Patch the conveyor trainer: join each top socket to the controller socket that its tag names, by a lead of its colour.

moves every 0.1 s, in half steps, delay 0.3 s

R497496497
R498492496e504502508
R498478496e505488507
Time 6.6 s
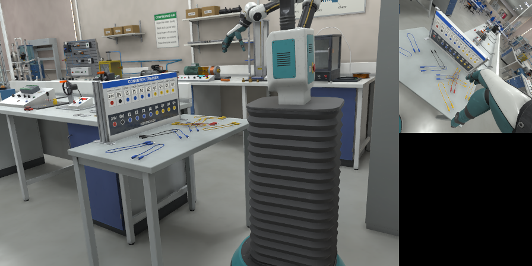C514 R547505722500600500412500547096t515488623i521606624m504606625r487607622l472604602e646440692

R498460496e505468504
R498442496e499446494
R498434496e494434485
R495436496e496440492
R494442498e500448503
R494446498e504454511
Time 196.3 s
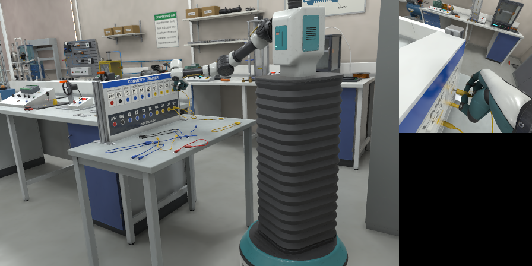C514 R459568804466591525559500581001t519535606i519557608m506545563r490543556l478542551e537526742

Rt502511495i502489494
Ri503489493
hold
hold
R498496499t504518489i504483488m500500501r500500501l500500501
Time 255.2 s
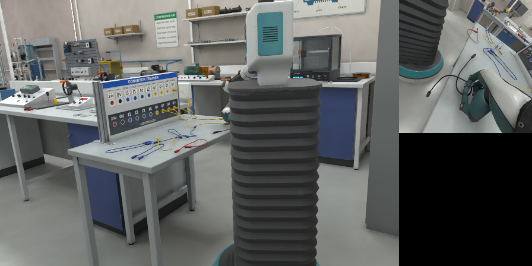C514 R543617749507600494435500424000t518536607i521549608m506545563r490543556l478542551e574523711

hold
hold
Rt501505497
Rt500501499i499500498m500499503r500499502l500499501
Rt500493500i498511500m500498507r500498507l501498504
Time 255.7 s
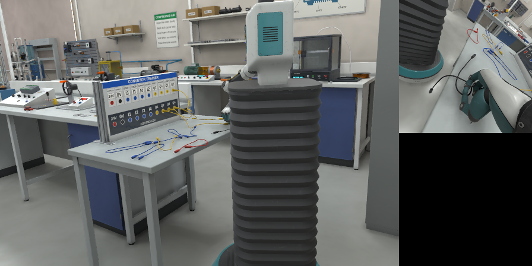C514 R543617749507600494435500424000t518536607i521549608m506545563r490543556l478542551e575523711

Rt500488500i498520500m500500508r500499506l501498505
Rt500488501i497519500m500501507r500499504l501498506
Rm500500506r500500502
Rt499497500i498504500r500500502
Rr500500502l500500502
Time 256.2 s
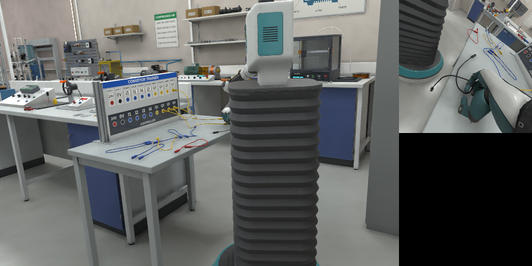C514 R543617749507600494435500424010t517528607i519563608m506544570r490541562l478540555e575523711

Rr500500502
R498494493
R495492491r500499501
R491492485r500499501
R486492479
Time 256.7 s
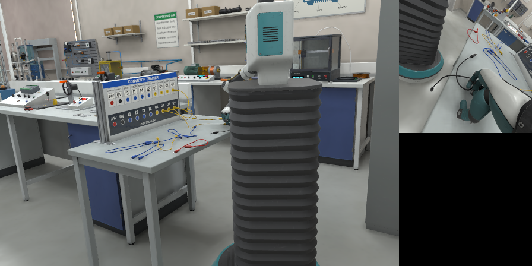C514 R543617749507600494435500424018t517523607i517570608m506543575r490541565l478539559e575523711

R483492473
R478488470
R478482467
R478472470
R484462475
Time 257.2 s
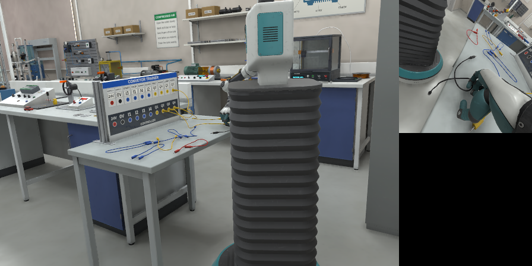C514 R540616745508600494435500424018t516523607i517570608m506543575r490540566l478539560e578521712

R488452483
R496442492
R500440497
R501456498
hold
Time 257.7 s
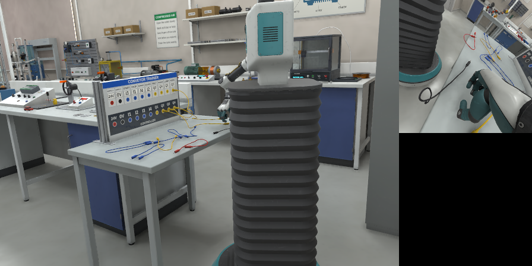C514 R537609740508600494435500424018t516523607i517570608m506543575r490540566l478539560e582510716

R501492496
hold
hold
hold
hold
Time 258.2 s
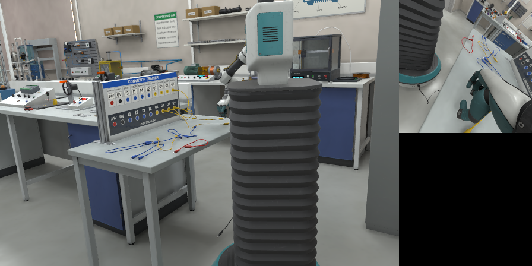C514 R537603740507600494435500424018t516523607i517570608m506543575r490540566l478539560e579497720

R501494498
hold
hold
hold
B499500499
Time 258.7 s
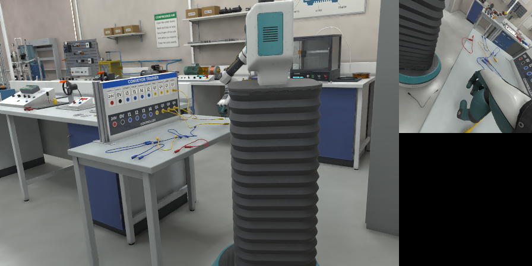C514 R537603741507600494435500424018t516523607i517570608m506543575r490540566l478539560e579497720

B496501491
B491503478
B485505462
B479507448
B474508437
B470510430
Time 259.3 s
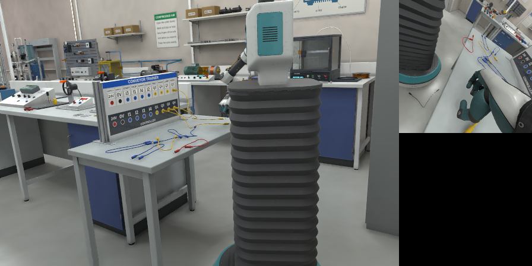C514 R542603741508600494433500425018t516523607i517570608m506543575r490540566l478539560e584497719

B469511425
R501494493 B469511424
B470510426
B473509434
B477508443
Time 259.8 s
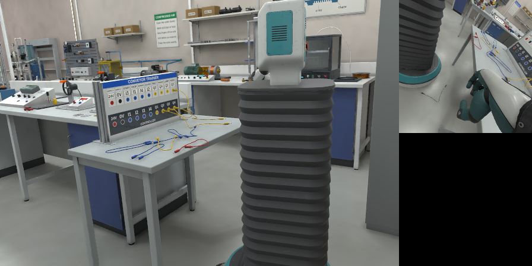C514 R588603736506600492418500442018t516523607i517570608m506543575r490540566l478539560e623497705

B481506454
B487504468
B494502484
hold
hold
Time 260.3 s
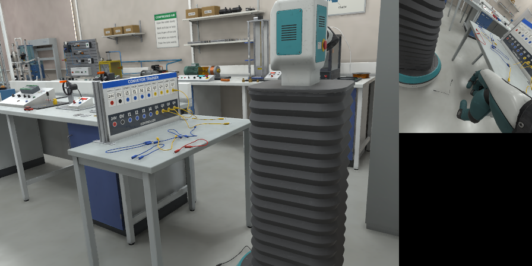C514 R632603720504600491407500462018t516523607i517570608m506543575r490540566l478539560e660498682

hold
hold
hold
hold
hold
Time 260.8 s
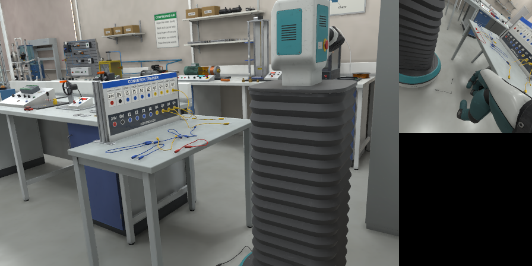C514 R637603718504600491406500465018t516523607i517570608m506543575r490540566l478539560e664498679

hold
hold
Ri504491504m499495503r500497505
Rm499500508r499501510
Ri503498504m499505512r499503512
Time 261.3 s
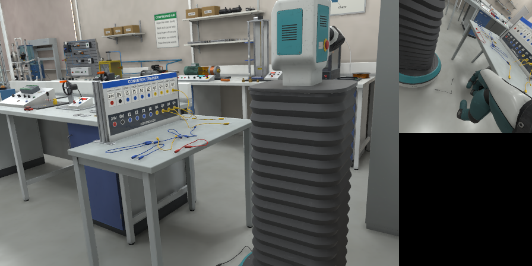C514 R637603718504600491406500465018t516523607i517570608m506543575r490540566l478539560e664498679

Ri501509505m499506513r499504512
Ri501518505m500508512r499506512
Ri502519504m500509512r499507512
Ri502519502m500510511r500509511
Ri502520500m500512511r500510511
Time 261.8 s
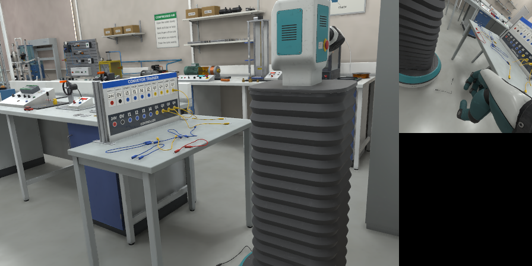C514 R637603718504600491406500465018t516523607i521567614m505545587r489541579l478539560e664498679

Ri501520498m500513510r500511510
Ri501520496m499514509r499512509
Ri501520494m499516508r499514508
Ri502519493m500517506r499515507
Ri502517492m500518505r499516506
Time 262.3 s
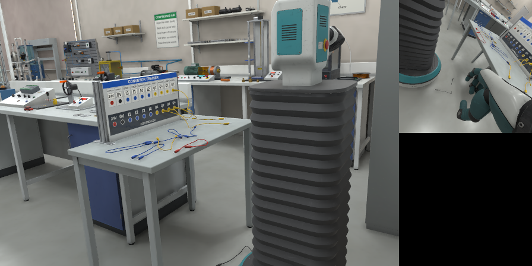C514 R637603718504600491406500465042t516523607i523598617m505561605r489554597l479539560e664498679

R498496496i501513494m500515504r499517505
R498500496i501510495m500511503r499517503
R498508496i500507497m500508503r499518502e503520497
R500516497i500507496m500506503r499519500e500526500
R500524497i500506496m500506503r499518498e497534503
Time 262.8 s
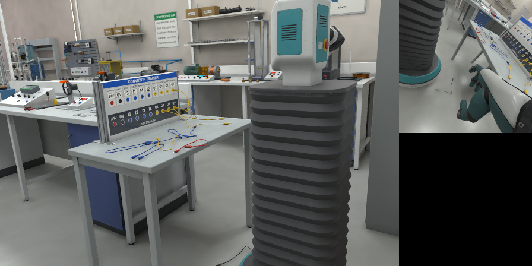C514 R637603718504600491406500465069t516523607i526627607m505587616r487578608l479539560e664498679

R498530499i501506496m500506503r499514499e499540502
R497536497i501506496m500506503r499510500e497546500
R498544496i501505496m500506502r499507500e498556499
R498550496m500507502r500507500e501564496
R500552497m500507501r500507500e502570494
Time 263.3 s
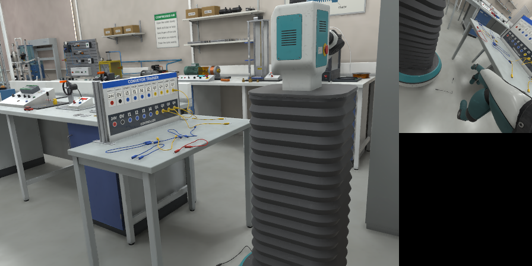C514 R637608718504600491406500465081t516523607i526639601m504599621r485606609l479539560e664503679

R500546497i500502498m500507501r500506500e498560499
R500544497i500502497m500507501r499506500e497554500
R498542496r499506499e495548503
R498542496i500499500r499507499e495548503
R498538499i500499501r500507498e491542508
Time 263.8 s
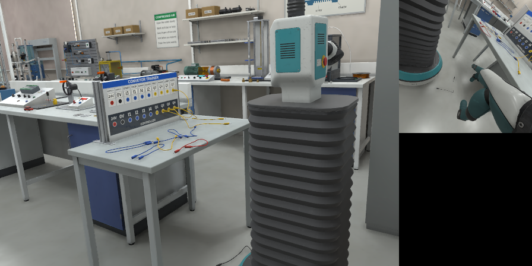C514 R637621717503600491406500465088t516523607i527643598m504610624r485618610l479539560e663516679

R500542497498500499500r500506498e493548505
R500542497r500506498e491546508
R498546496r500506498e493552505
R500542497r499506498e490544510
R498544496r499506497e491548508
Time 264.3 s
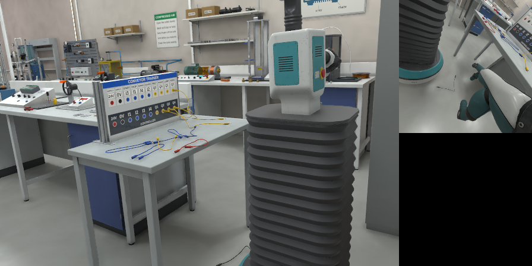C514 R637633717504600491406500465091t516523607i527643597m504615625r484628608l479539560e661525681

R501544496501500498500r499506496e487544510
R502548494500500497500r500506495e493552505
R503548493r500506495e493552505
R505548491497500497500r500505496e495554503
R506548492498500496500e491552505
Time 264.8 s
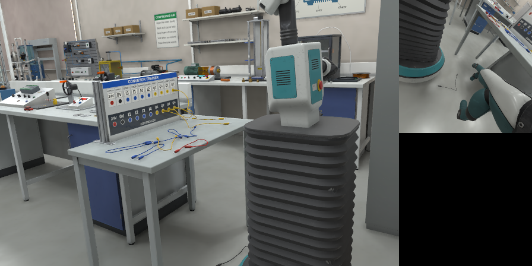C514 R637645717504599490406501465091t516523607i527643597m504615625r483638603l479539560e658535684

R508548491497500495500e491554505
R509554489497500495500e496560502
R510554488495500493500e495560503
R511558486495500493500e496564502
R510554488495500493500e491558505
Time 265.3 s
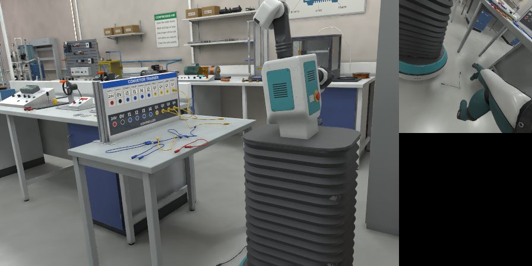C514 R639658716507599489406503465091t516523607i527643597m504615625r483645598l479539560e655546686

R512556489497500495500e493560502
R513556487496500492500e493562502
R513554487495500493500e495560503
R513554487495500493500e492560504
R514554486495500493500e489560507
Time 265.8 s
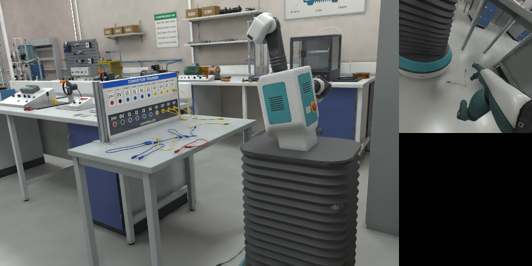C514 R642672714512598485407506464091t516523607i527643597m504615625r483645598l479539560e653559688

R514556486496500492500e489560507
R514554486496500492500e489558507
R515556484495500493500e494564501
R518556484493500492500e494566501
R518556484493500492500e491564505
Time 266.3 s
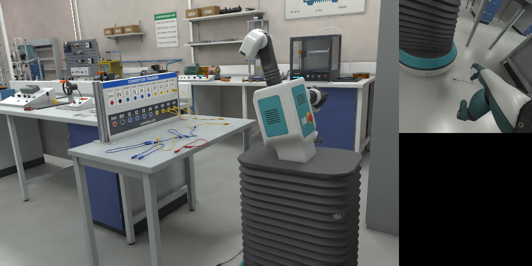C514 R645687712518596481407510464091t516523607i527643597m504615625r483645598l479539560e650573690

R517554485495500491500e488562508
R518554484495500491500e489560507
R519554482495500491500e489562507
R519552482493500492500e487560510
R515546484495500493500e474554520
